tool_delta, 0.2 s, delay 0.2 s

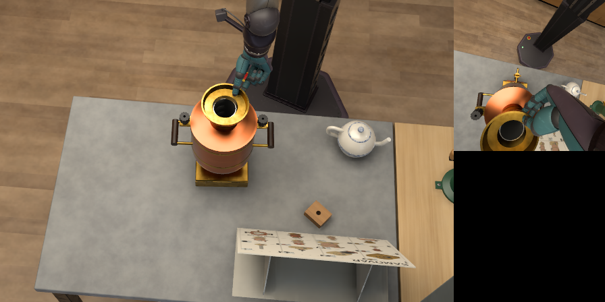R 70 1444 857, -36 70 -62, 36 72 60, 0, tips 16 38 123, 24 53 126, 6 53 125, -10 43 56, -22 42 51. Base. Camera 2571, 3 90 43, 100 -3 0

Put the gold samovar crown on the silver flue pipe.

R500500500500500500528t499484500i499517499m500516500r500497503l501497503 B500500500
